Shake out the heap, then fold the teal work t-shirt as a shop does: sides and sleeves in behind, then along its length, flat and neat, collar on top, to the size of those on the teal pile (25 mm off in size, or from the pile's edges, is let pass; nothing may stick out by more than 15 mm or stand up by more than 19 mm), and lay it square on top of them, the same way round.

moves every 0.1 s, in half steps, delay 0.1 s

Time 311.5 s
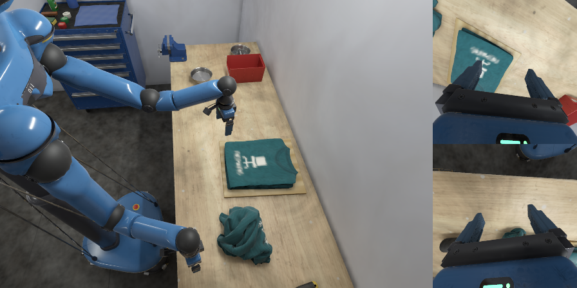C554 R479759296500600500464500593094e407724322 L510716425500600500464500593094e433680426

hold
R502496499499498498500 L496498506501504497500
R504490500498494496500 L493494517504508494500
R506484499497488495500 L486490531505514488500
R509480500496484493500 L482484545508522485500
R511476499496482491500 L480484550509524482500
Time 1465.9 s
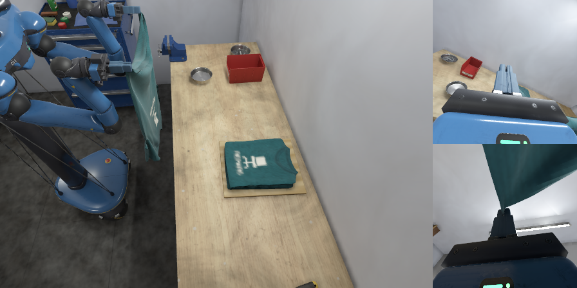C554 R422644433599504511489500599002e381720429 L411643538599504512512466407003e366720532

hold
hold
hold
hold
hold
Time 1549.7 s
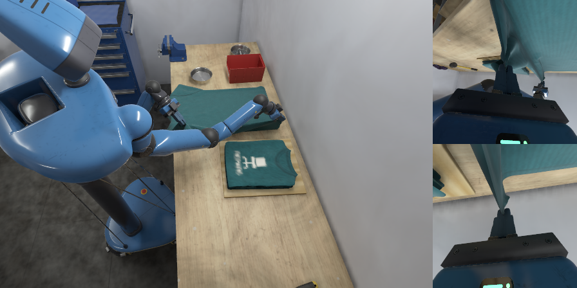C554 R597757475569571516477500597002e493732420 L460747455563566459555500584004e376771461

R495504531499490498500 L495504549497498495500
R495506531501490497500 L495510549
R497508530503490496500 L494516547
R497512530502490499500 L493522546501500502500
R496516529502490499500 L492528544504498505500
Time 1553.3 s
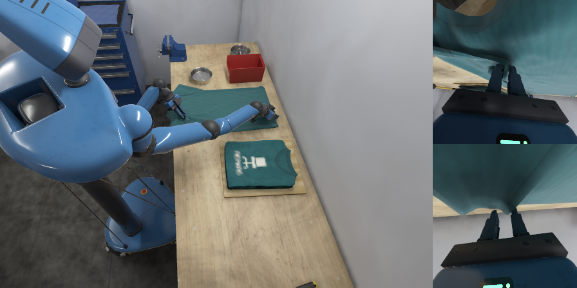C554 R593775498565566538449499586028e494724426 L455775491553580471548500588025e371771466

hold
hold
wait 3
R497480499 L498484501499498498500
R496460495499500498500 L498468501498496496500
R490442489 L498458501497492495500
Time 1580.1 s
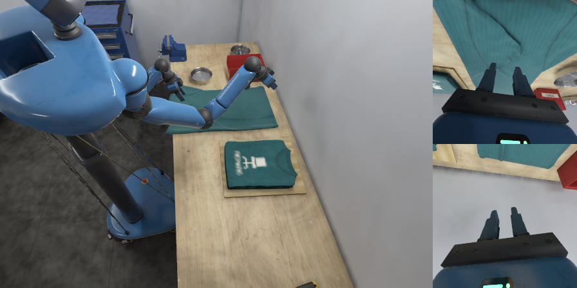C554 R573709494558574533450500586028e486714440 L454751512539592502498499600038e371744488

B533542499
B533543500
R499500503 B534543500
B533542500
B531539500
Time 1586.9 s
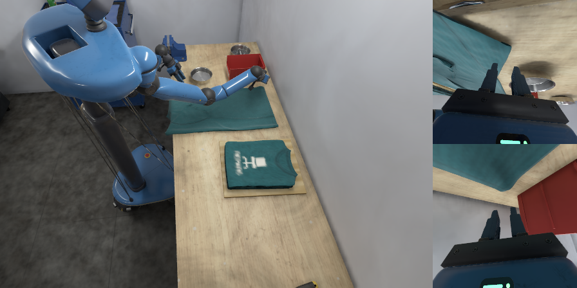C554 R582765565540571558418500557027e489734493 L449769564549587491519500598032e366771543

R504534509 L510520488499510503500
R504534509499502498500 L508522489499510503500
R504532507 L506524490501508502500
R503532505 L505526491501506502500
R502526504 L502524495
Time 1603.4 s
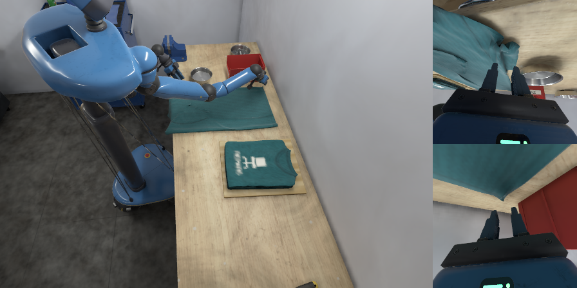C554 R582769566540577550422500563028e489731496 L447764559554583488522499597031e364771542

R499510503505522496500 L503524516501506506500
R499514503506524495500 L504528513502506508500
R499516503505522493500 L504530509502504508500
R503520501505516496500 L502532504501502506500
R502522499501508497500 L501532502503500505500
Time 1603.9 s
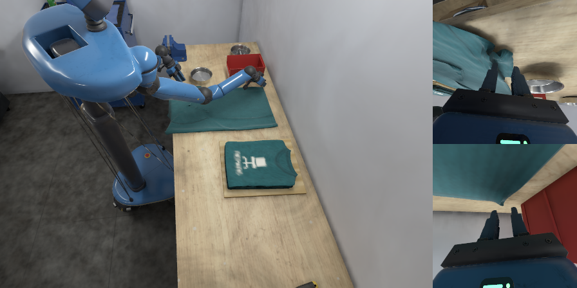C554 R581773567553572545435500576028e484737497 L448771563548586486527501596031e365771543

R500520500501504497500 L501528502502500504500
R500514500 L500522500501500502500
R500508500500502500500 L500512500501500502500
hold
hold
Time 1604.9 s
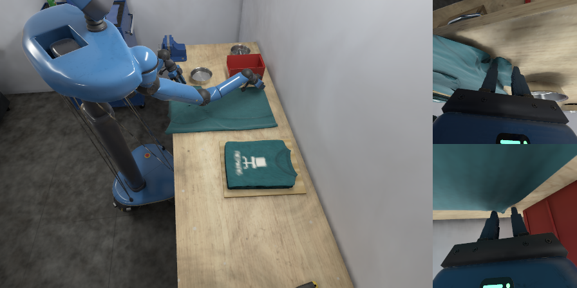C554 R580777566556571543439500579028e481740496 L449778563545588487527500596031e363771542

hold
hold
hold
hold
R500502500
R500506500
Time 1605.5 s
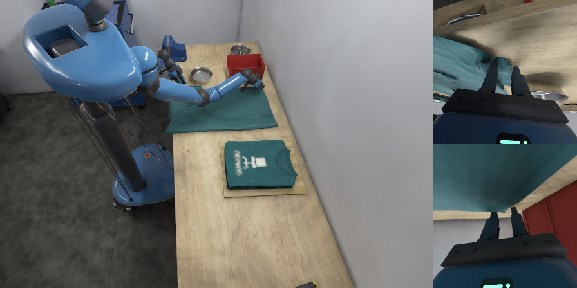C554 R580777566556571543439500579028e481741496 L449778563545588487527500596031e363771542

R500508500 L500502500
R500508500
R500506500500500500492 L500500500500500500491
L500500500
hold
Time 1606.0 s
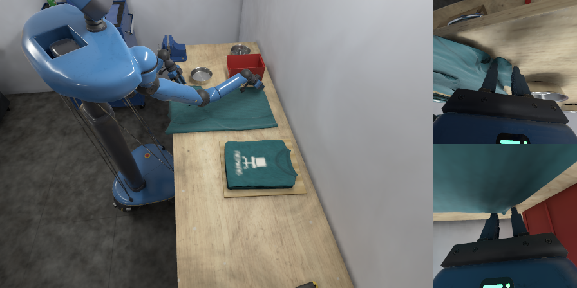C554 R580778566556570543439500579028e481741496 L449778563545588487527500596031e363771542

hold
hold
R500506500501500502497
L500502500
hold
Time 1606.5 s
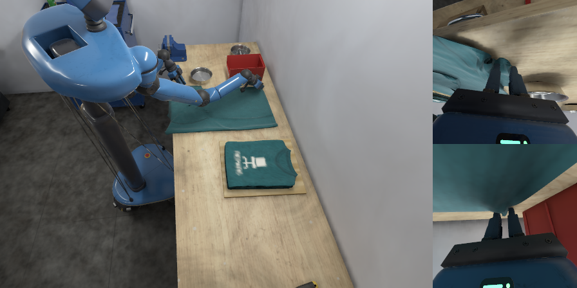C554 R580778566556570543439500579018e481741496 L449778563545588487527500596022e363772542

hold
hold
hold
R498506501498500501503 L501502502
hold
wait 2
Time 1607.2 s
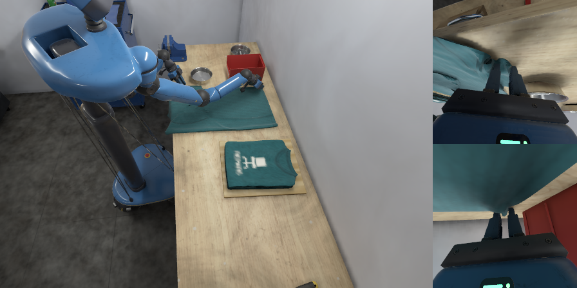C554 R580778566557570543439500579021e481741496 L449779563545588487527500596022e363772542

R500506500501500502497 L500502500
hold
hold
R500506500500500500496
hold
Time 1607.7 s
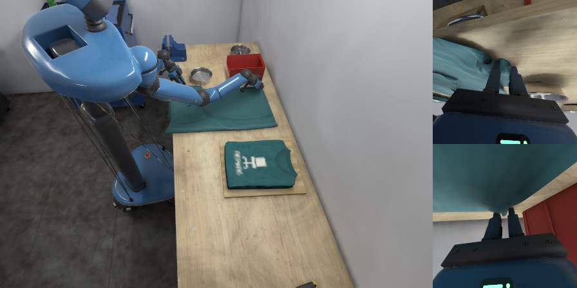C554 R580778566556570543439500579017e481741496 L449779563546588487527500596022e362772542

R500508500498500501503
hold
hold
R500506500
hold
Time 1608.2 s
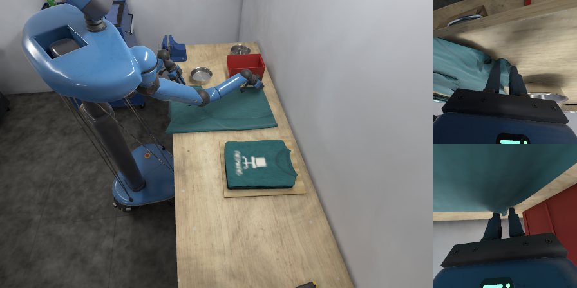C554 R580778566557570543439500579020e481741496 L448779563546588487527500596022e362772542

R500508500
hold
hold
R500506500
hold
R500508500
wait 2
R500506500
hold
R500508500
hold
L503500501
R500506500
hold
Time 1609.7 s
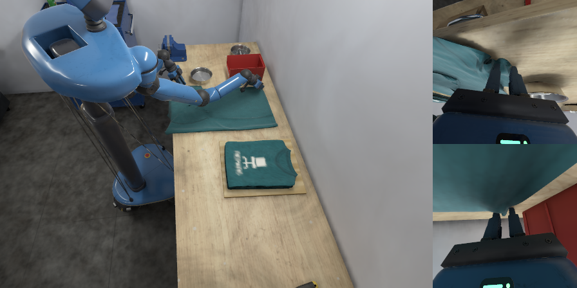C554 R580778566557570543439500579020e481741496 L449779563545588487527500596022e363772542

R500508500 L500502500
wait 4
R500506500
hold
R500508500
hold
L503504501
R502506499501500502490 L502504499500500500490
R503506496 L501502497
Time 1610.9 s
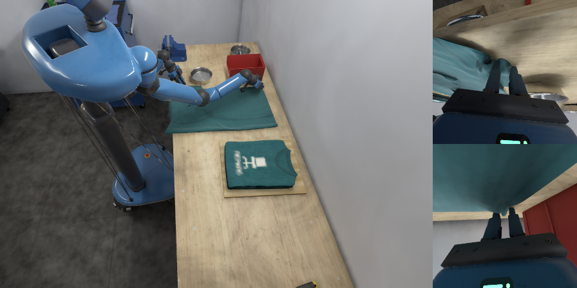C554 R580778566557570543439500579020e481741496 L449779563546588487527500596022e362772542

R504508494498500501490 L500502496500500500490
R504508494498500501491 L499502494
R504508494501500502495 L499502494500500500492
R505508493 L500502496500500500494
hold
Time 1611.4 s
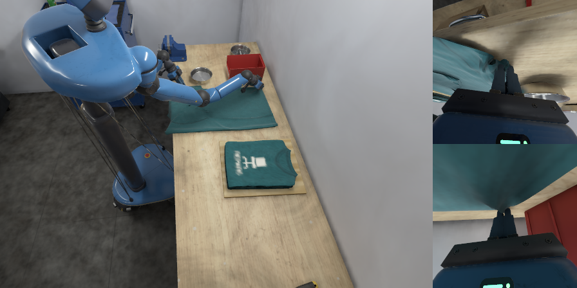C554 R581778565557570544439500579003e481741495 L448779562546588487527500596004e362772541

R501508497498500501500
L501504497
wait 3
R502504499 L503496501
R502500499 L504486503497498499500
R502494499 L506474504497498495500
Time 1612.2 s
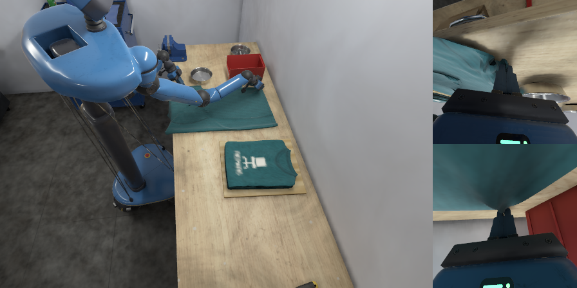C554 R581778565557570543439500579003e481741495 L448778562546588487527500596004e362772541

R504488498 L508466503496498493500
R504484498498500501500 L509462505496498493500
R501484497 L509462505496496493500
R501484497 L511464504496496493500
R503486496499500503500 L513464505496498491500
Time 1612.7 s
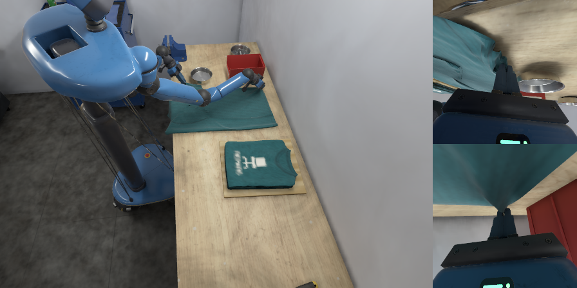C554 R582775564556571542439500579003e482740495 L450770563551585485524502597004e366771543

R503486496 L515464504496498491500
R502488495 L514466502496496493500
R502492495 L512474501496496493500
R503492496498500501500 L507480501
L504488503
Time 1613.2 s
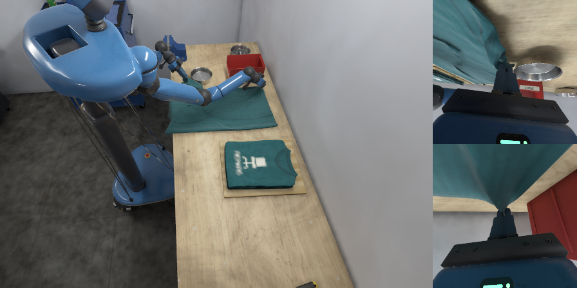C554 R582772563555572542439500580003e483739495 L454761564558580484522504598004e370770546

L503496501501500497500
hold
L499500498500500500500
hold
hold
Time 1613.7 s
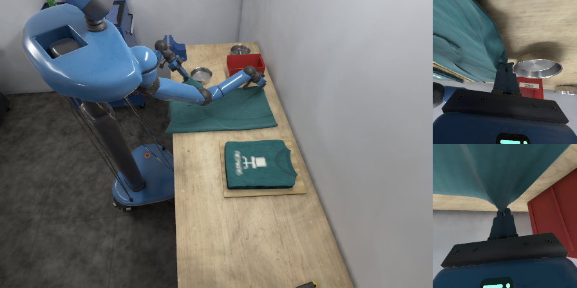C554 R582772563555573541439500580003e484738495 L455759564559579484522503598004e371770547

hold
R498492496 L500490496499498498500
R499486494501502502500 L502480486496496495500
R501480488 L504468476494496492500
R502474486 L505462469494494492500
R502474481500502500500 L505462464493492490500
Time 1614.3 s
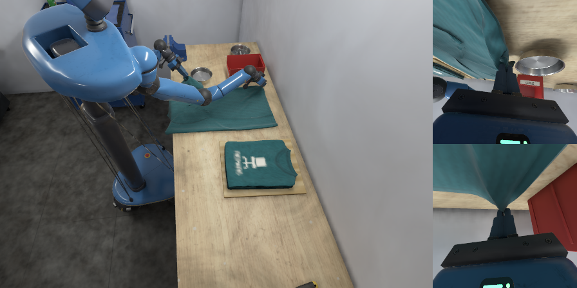C554 R583768561555573541440500580003e484739495 L455754560563576484519506598004e372769546

R502478481 L506466462493492490500
R503480479499502503500 L505470460492492493500
R503480474499504503500 L505470460491492495500
R504480471498504501500 L506474457491492495500
R503484470498504501500 L506478453491492495500
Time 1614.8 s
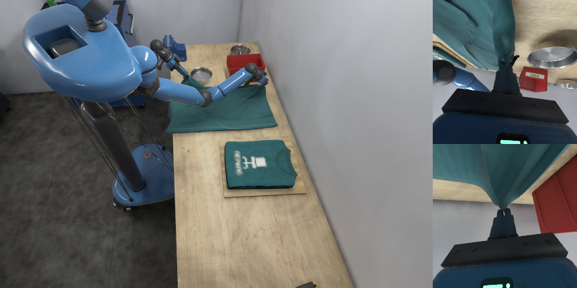C554 R583763556555573540442499581003e484739493 L457746551569571484512511599004e373769544

R504486471499504503500 L505484451491492495500
R504490471499504503500 L505488451490494498500
R503490470499506503500 L507492450489496501500
R503494470 L507494450489496501500
R504498471498506501500 L506498448489496501500
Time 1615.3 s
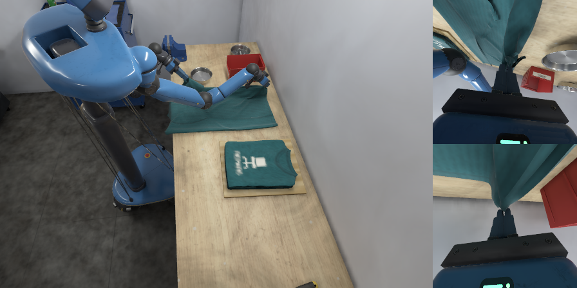C554 R584759548555575536446499584003e485740490 L458742537571568482506520598003e374769540

R504502471498508501500 L506502448490498503500
R504502471499508503500 L505508451489500505500
R504506471499508503500 L505514451489500505500
R503508474498508501500 L506520453489500505500
R503510474498508501500 L504522454488500508500
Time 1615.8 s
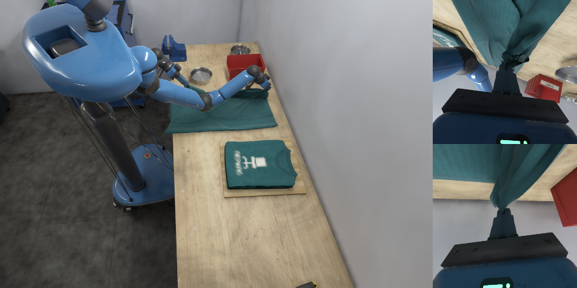C554 R585760540556576532451499587003e485742487 L460743523569568477503529596003e375769536

R504510476499508503500 L503524456487500511500
R502514477499508503500 L504528458489500510500
R502518477498508501500 L504532458489498510500
R502518477500508500500 L505534460489498510495
R503518479501510502500 L504536462489500510500
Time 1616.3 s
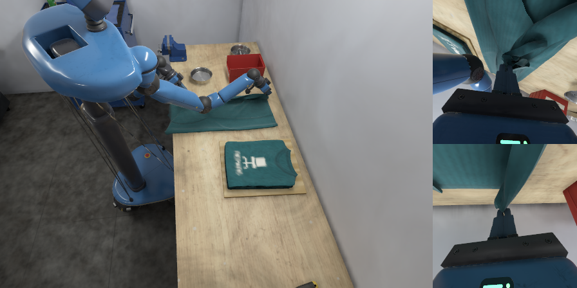C554 R586764533557578527458500591003e484744485 L462751511564571470499539592003e373770534

R502518481499510503500 L503538465490500512500
R501520484498508501500 L505538469490500512500
R502522486498508501500 L504540471491500513500
R502524486499508503500 L504542471493500512500
R502522486500508500500 L503542474495500512500
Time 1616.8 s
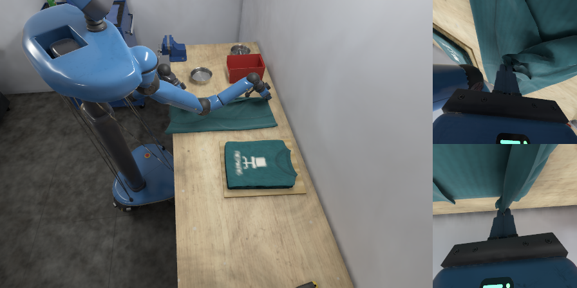C554 R587769528558579521466500594003e483746484 L463762502555575464493547588002e371770533

R501518488500506500500 L502536481495500509500
R499512494500504500500 L500524487497500508500
L499512494
R500502500500502500500
L500500500
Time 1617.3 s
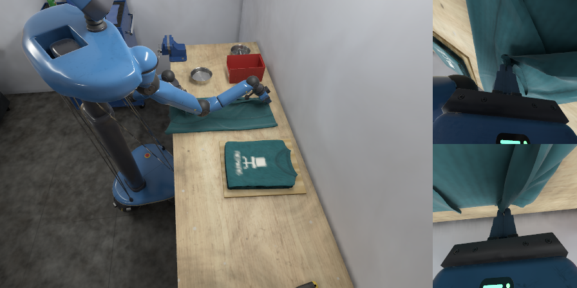C554 R587774526559579519470500595003e482747483 L464770497549578461490549586002e371770532

hold
hold
hold
R499494503500498500500 L499484503498498496500
R500490509500496500500 L499470507499498494500
R498484514500492500500 L501456515502500490500
